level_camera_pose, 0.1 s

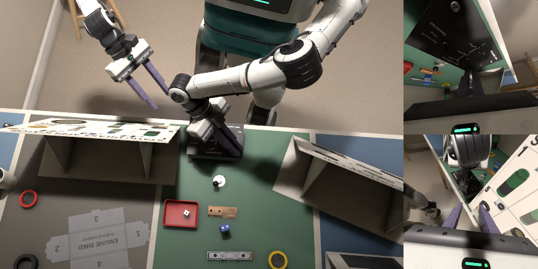R -123 898 468, 53 72 -45, -65 0 -76, 50. L 100 959 331, 59 71 -40, 56 0 83, 8. Base. Camera 1023, 0 93 37, 100 0 0
R469725367553572455435500424050 L525740333559571460556500583008 B500500500

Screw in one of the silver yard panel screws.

L525740332553577464556500583008
